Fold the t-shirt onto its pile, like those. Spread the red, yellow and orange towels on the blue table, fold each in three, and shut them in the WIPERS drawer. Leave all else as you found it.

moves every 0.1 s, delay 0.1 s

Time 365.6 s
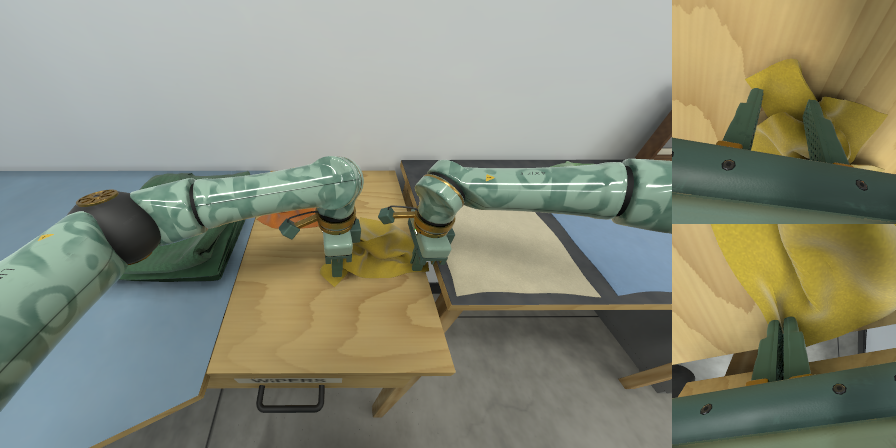C546 R545618331500600500498500600003e603541294 L500613328500600500487500599040e433557303 E500546

L499495498500483500500
L498495498500482500500
L498495498500481500500
L499496498500481500500
L499497498500482500500
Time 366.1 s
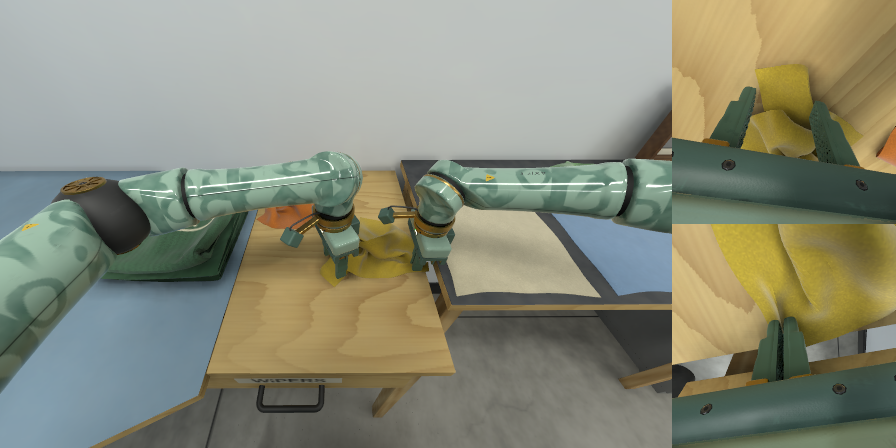C546 R545618331500600500498500600003e603541294 L499610326499600500455500589053e431553304 E500546

L499497498500482500500
L500498498500482499500
L500499498500482499500
L500500498499482500500
L500500498499482500500
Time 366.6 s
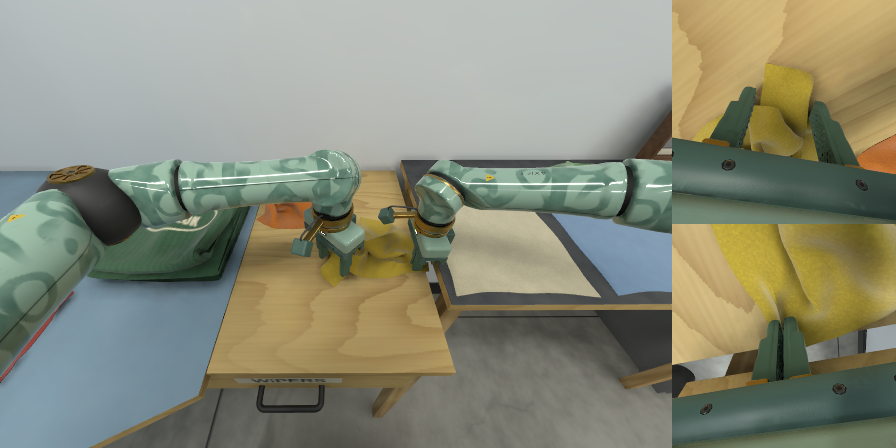C546 R545618331500600500498500600003e603541294 L498609325500600501427500569053e430550304 E500546

L500501498500482500500
L500501497500482500500
L500502497500482500500
L501502497500482500500
L500503498500482500500
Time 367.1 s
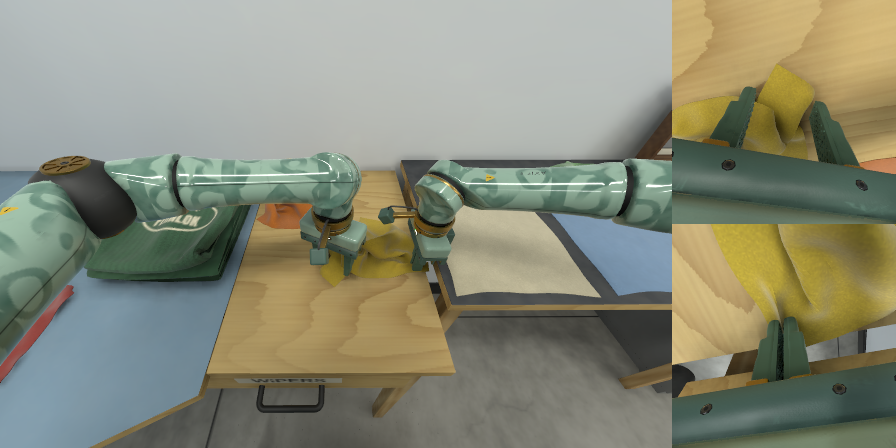C546 R545618331500600500498500600003e603541294 L498610324500600500408500540053e430547304 E500546

L500503498500482500500
L500504499500482500500
L500507499500485500500
L500509500500488500500
L500511500500492500500
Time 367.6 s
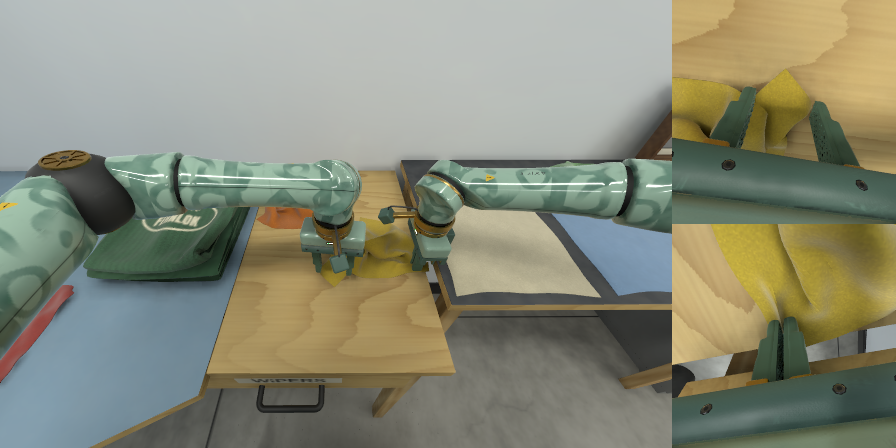C546 R545618331500600500498500600003e603541294 L498613323500600500400500508053e431546304 E500546

L500511499500495500500e500511499
L500507499e499509499
Le499503500
hold
L500500500
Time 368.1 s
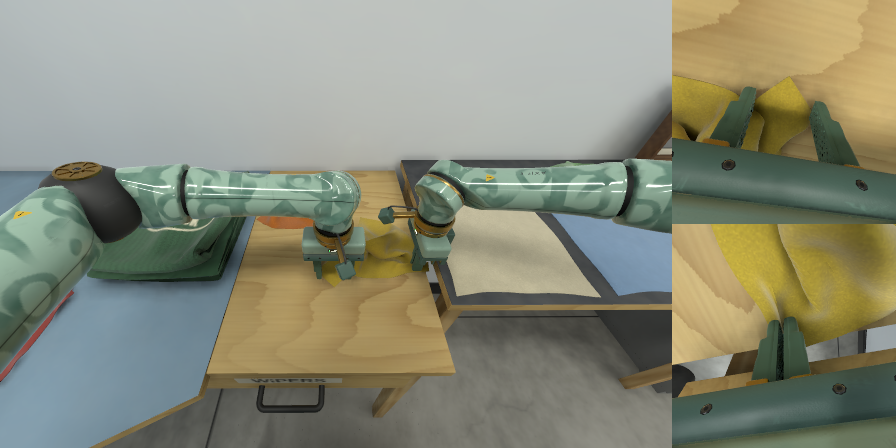C546 R545618331500600500498500600003e603541294 L499617323500600500400500499053e431549304 E500546

hold
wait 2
L500502500
L500503500
L500502500
L500502500
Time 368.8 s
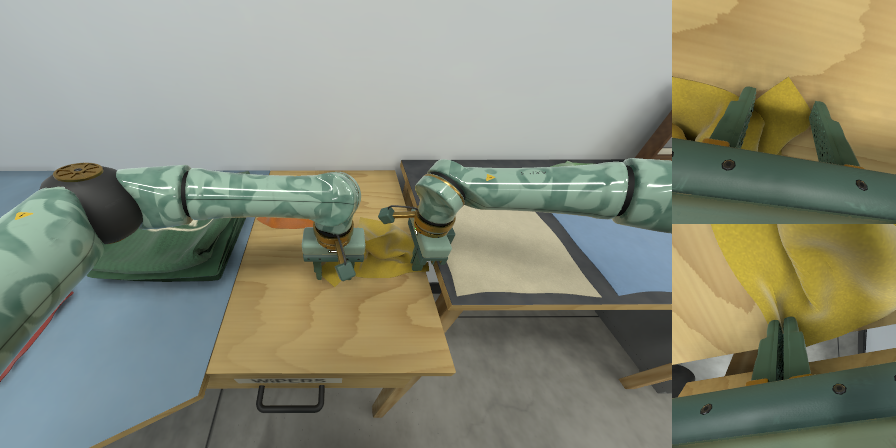C546 R545618331500600500498500600003e603541294 L499617323499600500400499500053e431549304 E500546

L500503500
L500503500
L500502500
hold
L499503500
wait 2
L500502500499500500490
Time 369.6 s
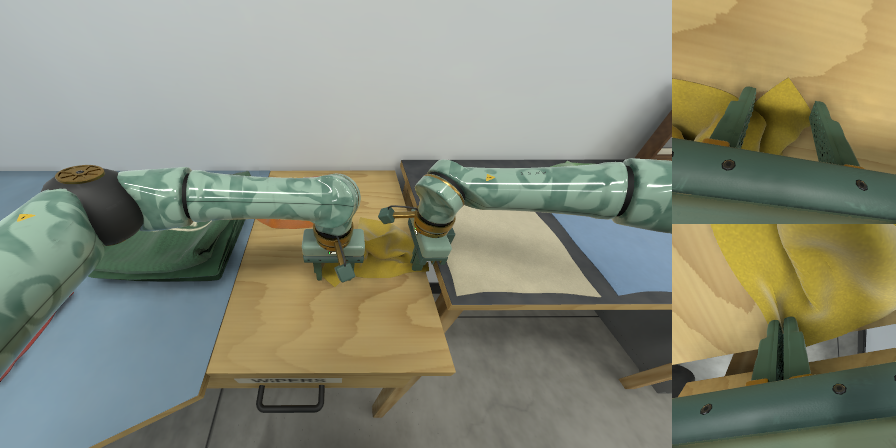C546 R545618331500600500498500600003e603541294 L499618323500600501400500500053e431550304 E500546

L500502500499500500490
L500502500500500500490
L499502499500500500490
L499502499500500500490
L499502500500500500490
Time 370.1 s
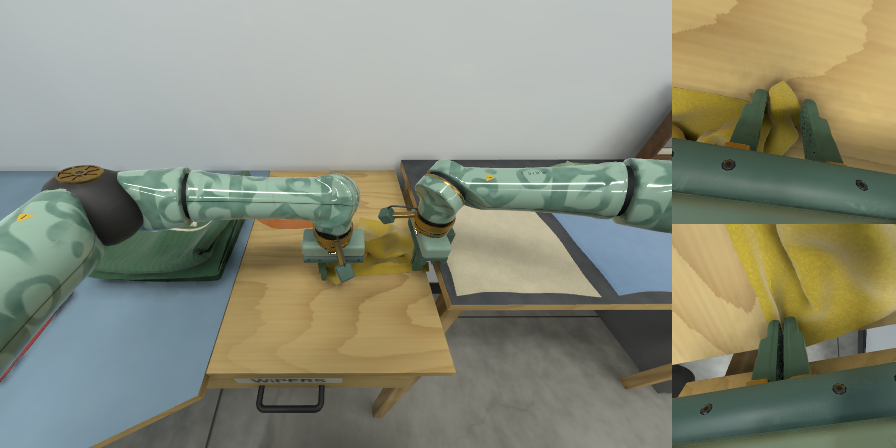C546 R545618331500600500498500600003e603541294 L499618323500600500400500500032e431550304 E500546

L500502500499500500490
L500502500499500500490
L500503500500500500490
L500502499500500500494
L500502499500500500494
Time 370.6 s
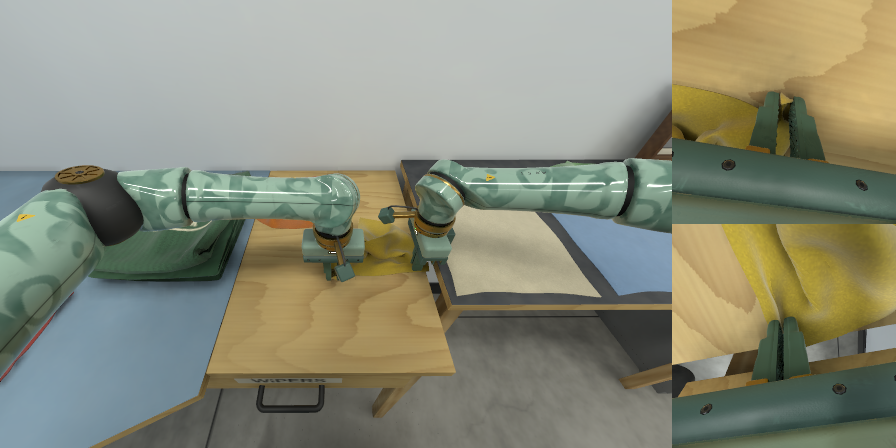C546 R545618331500600500498500600003e603541294 L499618323500600500400500500005e431550304 E500546

hold
hold
hold
hold
hold
hold
hold
L500503500
hold
L500502500
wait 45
R500495499500501500500 L499495500499501500500
R500486499 L499486500499502500500
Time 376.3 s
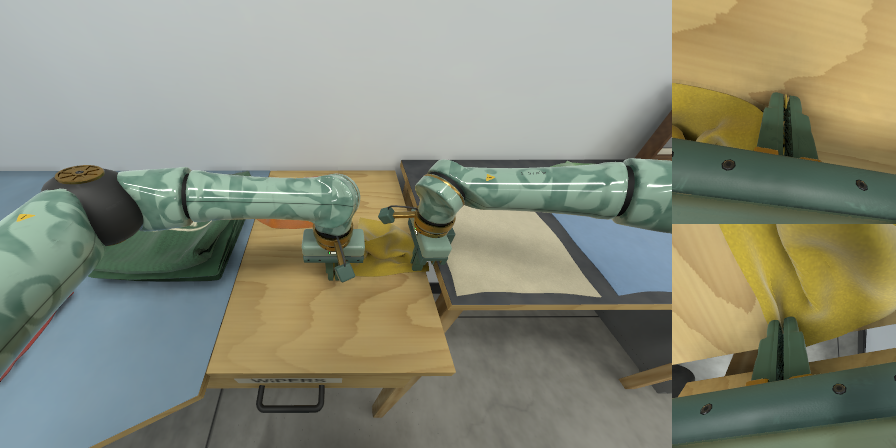C546 R545617331500600500499500600003e603541294 L499618323500600500400500500004e431550304 E500546

R499475500 L499474500500504500500
R499468499 L499466499500506500500
R498465498501500500500 L498464499501509500500
R498465498502501500500 L496464500501512501500
R497466498502501500500 L495465500502514501500
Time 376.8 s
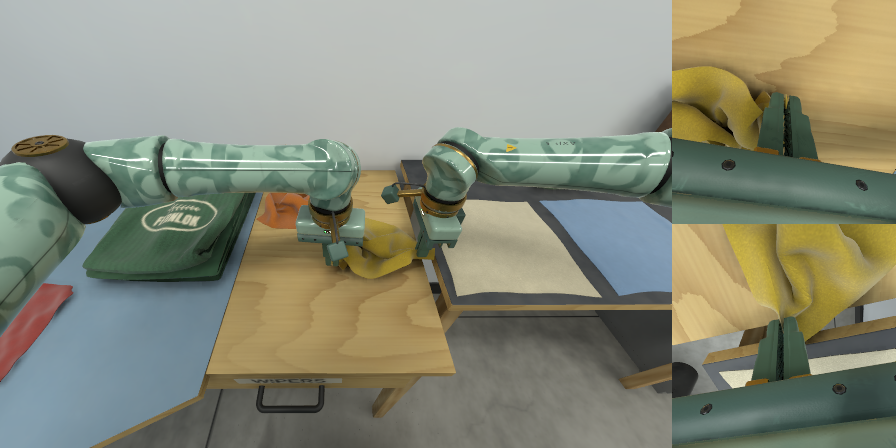C546 R544603330500600501499499600003e604534292 L498603323500600501401500512004e429541304 E500546

R496467498502500500500 L495467499503515501500
R495469498503500500500 L494469499503516502500
R495470497503500500500 L493470500503516502500
R494471497503500500500 L493471499503516501500
R494471497503500500500 L492471499503516501500
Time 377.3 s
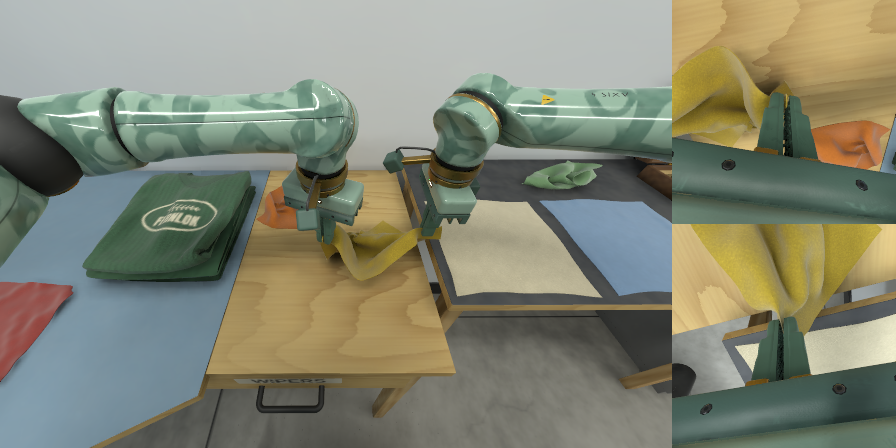C546 R542585329500600507500493600003e605525290 L494585323499600506408496540004e426531303 E500546

R493471497503500500500 L492472499503516502500
R494472497503500500500 L492472500503516502500
R494472497503500500500 L492472500503516501500e492491496
R494472497504500500500 L492471500503515501500e492492496
R493471497505500500500 L491472499504514503500
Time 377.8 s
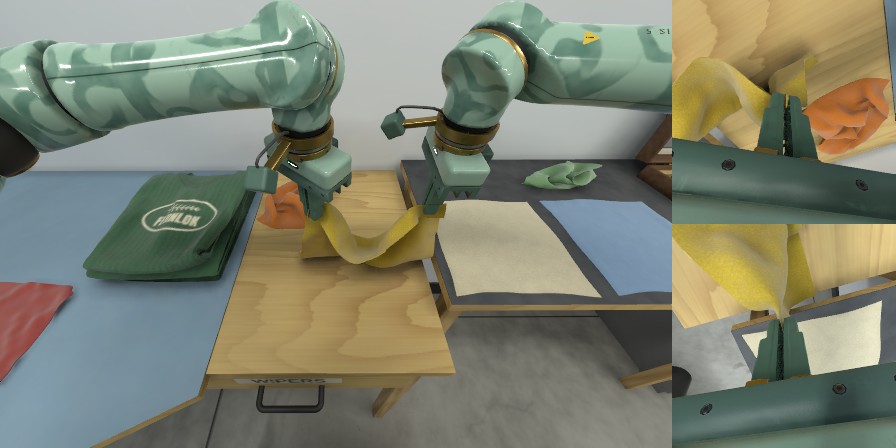C546 R539570327500599513500487599003e604517288 L490570323500599512425492565004e421524301 E500546

R494471497506500500500 L492472499506514504500
R494472497508500500500 L492471500508514505500
R494473497508500500500 L491471499508514505500
R493472497508500499500 L490472499508513504500
R493472498508500499500 L490473500508513504500
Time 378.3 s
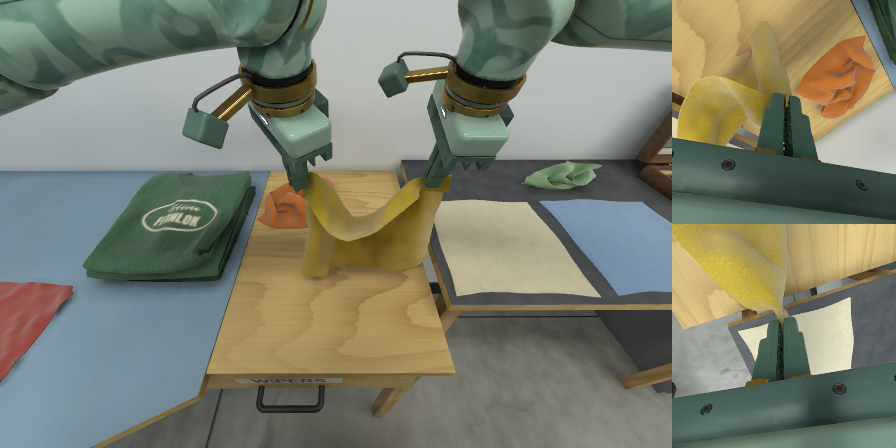C546 R535555326500597526500474597003e603509285 L485555323497597525445477581004e418516298 E500546

R493472498508500500500 L490472500508513505500
R494472497508500500500 L491472500508513505500e494491494
R494471497508500500500 L491472499508514505500e494492494
R494471498508500500500 L490471499508513505500e493493494
R494470499509500500500 L491470500508513504500e494491493
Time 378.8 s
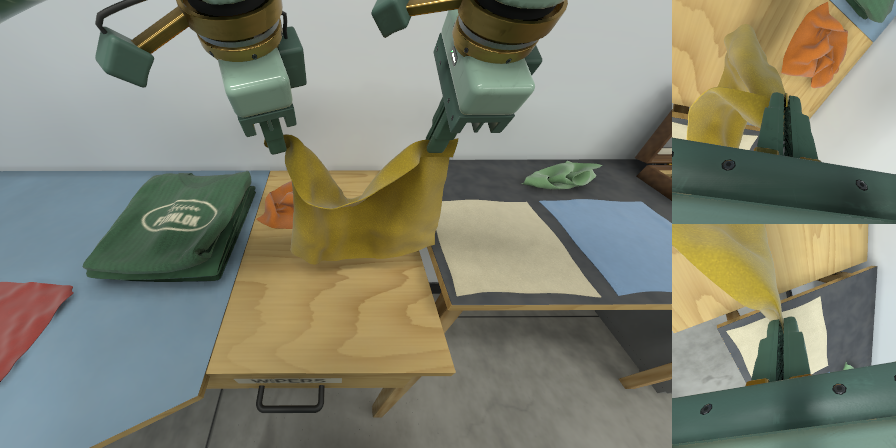C546 R532540325500592540500460592003e600500282 L480540323498592540470461587004e414510294 E500546

R495469499510500500500 L492470500509512505500e494491493
R495469500511500500500 L491468500511510505500
R495468500512500500500 L491468501512508505500
R495470499512500500500 L492470502512507505500
R496472499512500500500 L493473502511506505500
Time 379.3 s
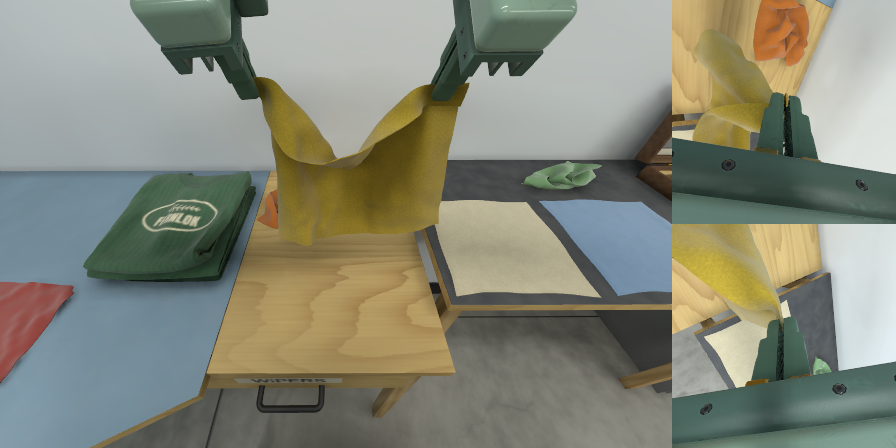C546 R529523325500582557500443582003e598493277 L476523324499582557491443582004e410506290 E500546

R497478500509500500500 L495478502509505504500
R498484500506500500500 L496484501506503503500
R499492500503500500500 L498491500503502501500
hold
L500500500501500500500
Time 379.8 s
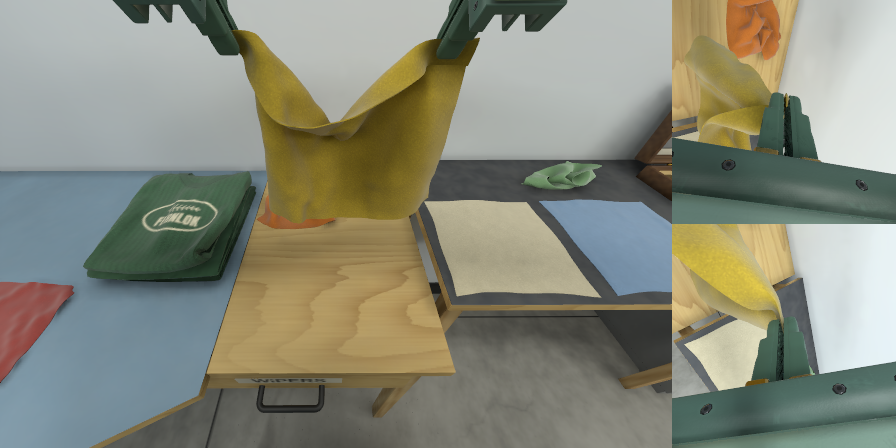C546 R528515325500575567500433575003e597488273 L473514325500575566500434575004e408503287 E500546

hold
hold
hold
hold
hold
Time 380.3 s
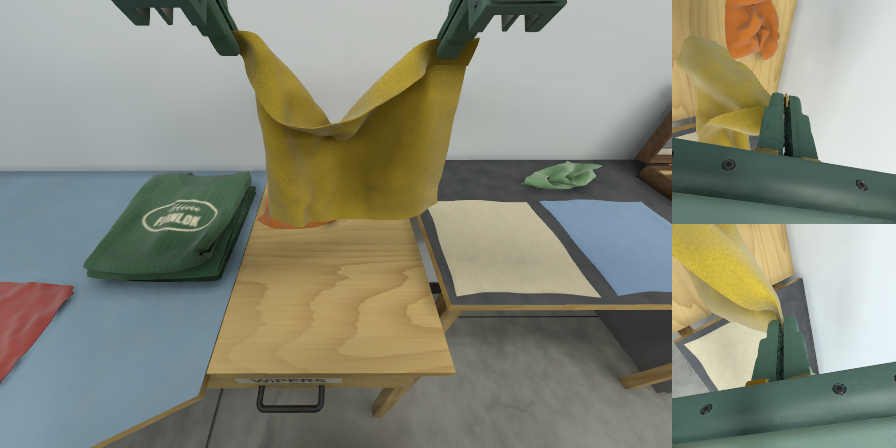C546 R528515325500575567500433575003e597488273 L473515325499574567500433574004e408503287 E500546

hold
hold
hold
hold
hold
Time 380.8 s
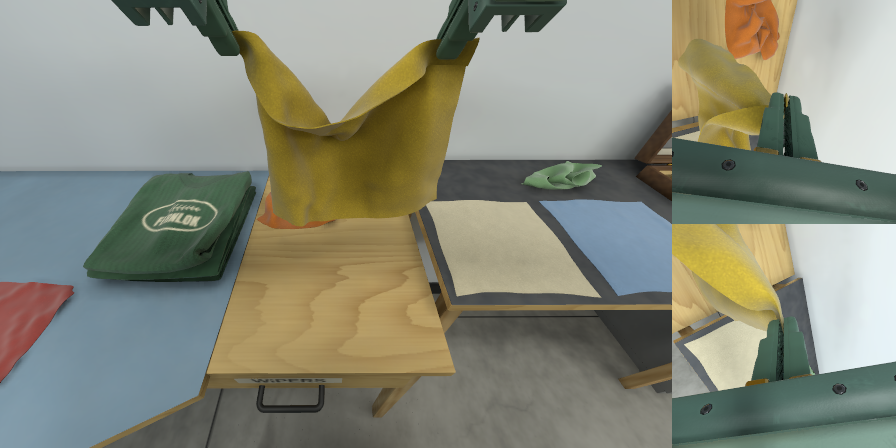C546 R528515325500575567500433575003e597488273 L473515325499574567499433574004e408503287 E500546

E500490
E500468
E500448
E500443
E500458
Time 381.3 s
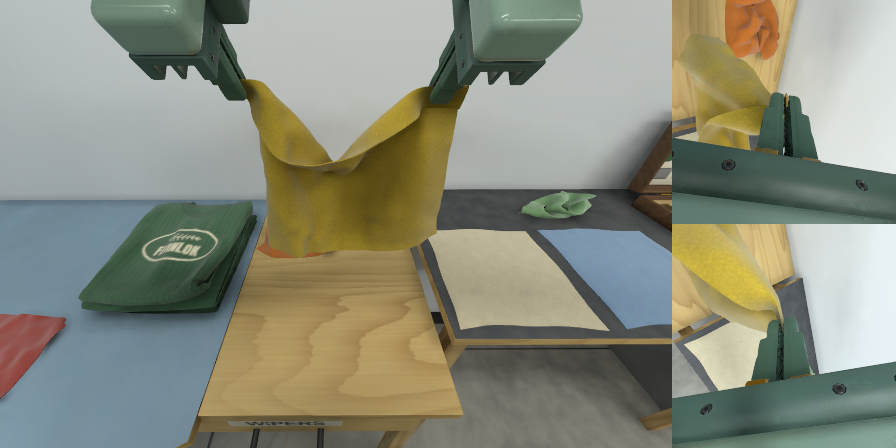C538 R528518324500575567500433575003e597491272 L473517323499574567499433574004e408506286 E500538

hold
hold
hold
hold
hold
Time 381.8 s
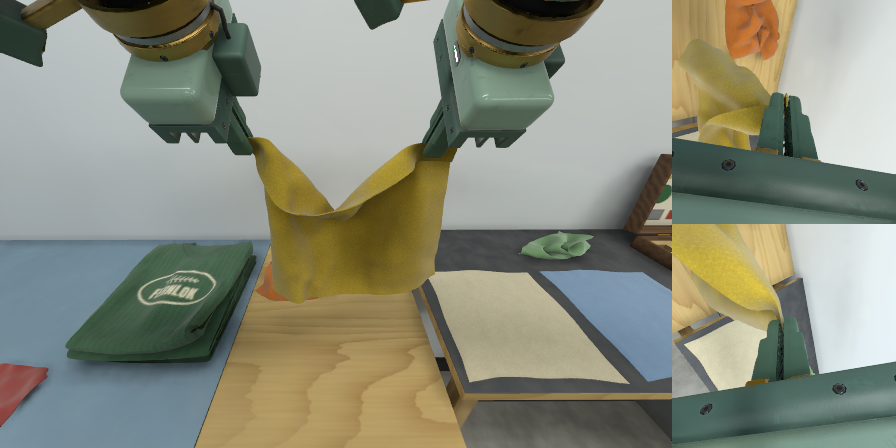C532 R528520323500575567500433575003e597494271 L473520323499574567499433574004e408508285 E500531

hold
hold
hold
hold
hold
hold
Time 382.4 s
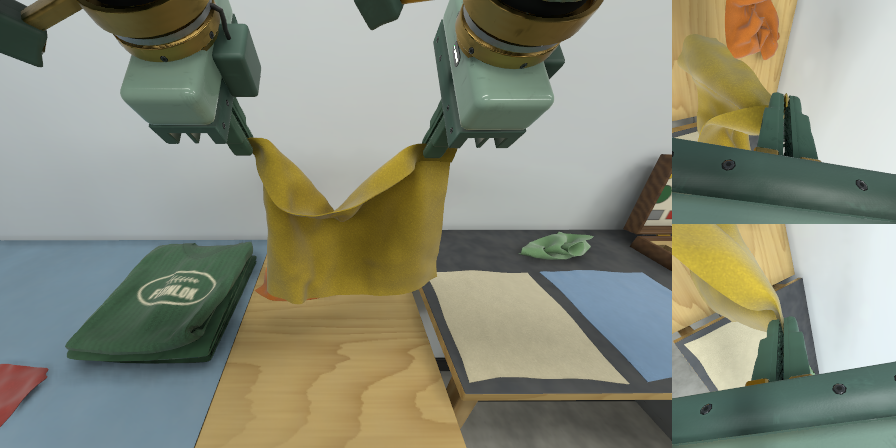C531 R528520323500575567500433575003e597494271 L473520323499574567499433574004e408508285 E500531

hold
hold
hold
hold
hold
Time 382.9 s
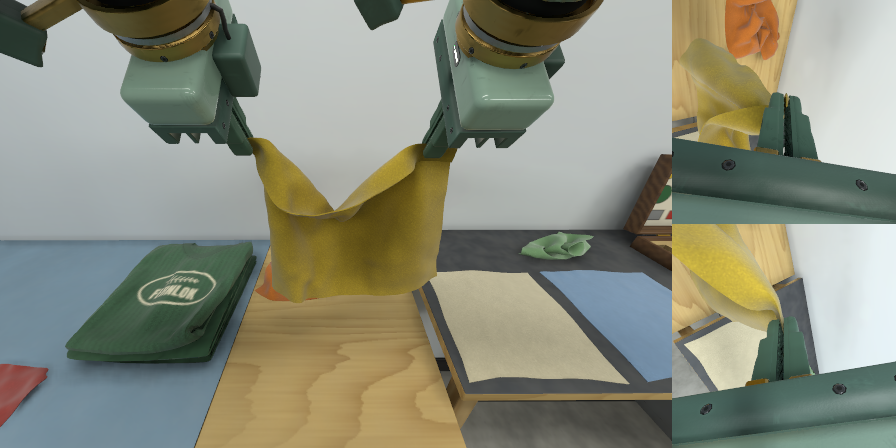C531 R528520323500575567500433575003e597494271 L473520323499574567499433574004e408508285 E500531

hold
hold
hold
hold
hold
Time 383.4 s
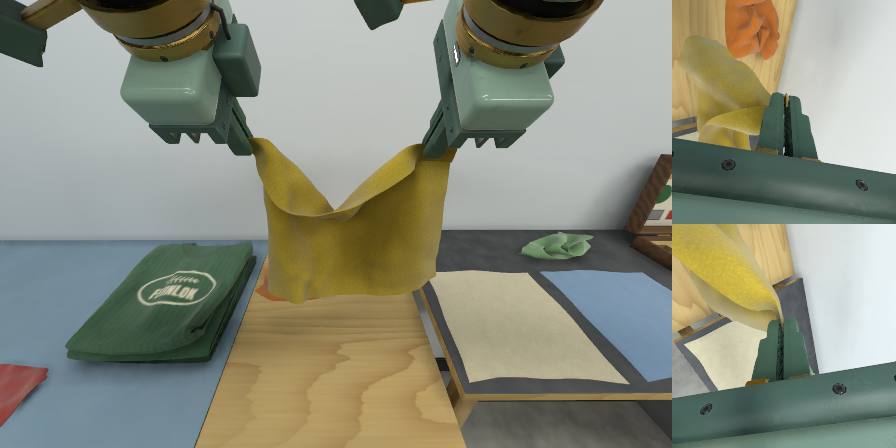C531 R528520323500575567500433575003e597494271 L473520323499574567499433574004e408508285 E500531

hold
R505500499 L496501498500499499500
R509502498 L491502497500498498500
R511503497 L489503497500498498500
R511503497 L490503497500498498500
R511503498 L490503498500498498500
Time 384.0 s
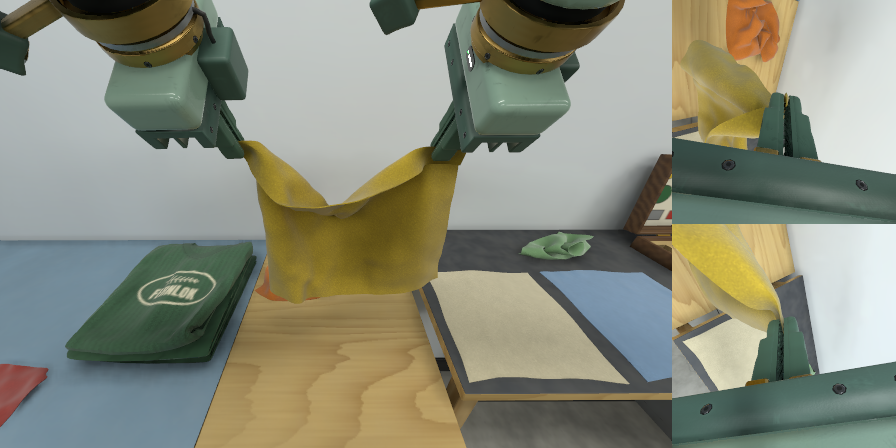C531 R531521322500574567500433574003e600495270 L470521322499574567496433574004e405509284 E500531

R511503498500499500500 L490503498500498498500
R511503498 L489503497500497498500
R510503498 L490503497
R506501498
R502500499 L498500499
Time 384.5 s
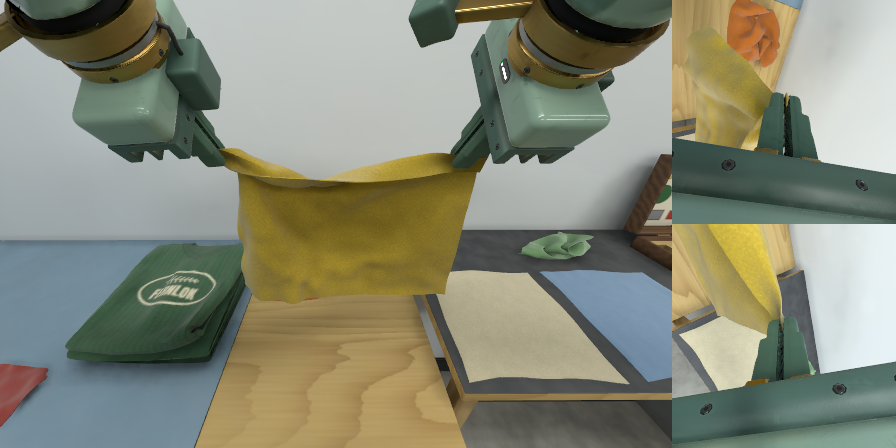C531 R537523322499574567499433574003e606498268 L465523321499574567491433574004e400511282 E500531

hold
L500500499500499500500
hold
hold
L500499500
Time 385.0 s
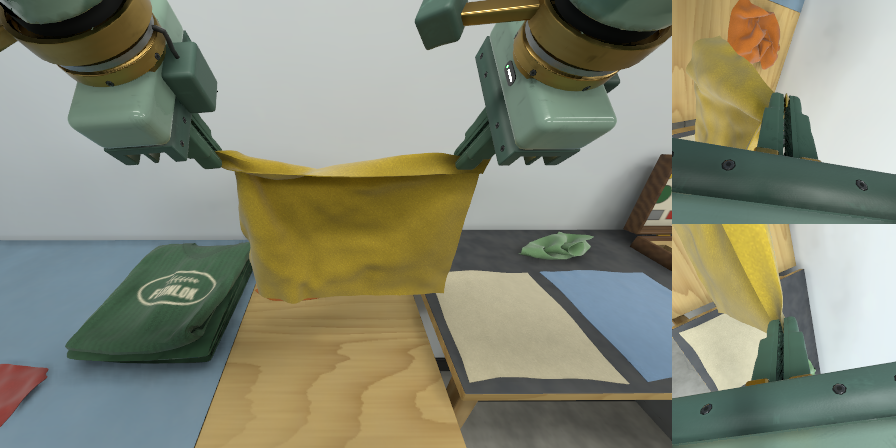C531 R537523322499574567499433574003e606498268 L464523321499574567490433574004e399511281 E500531

hold
hold
hold
hold
hold
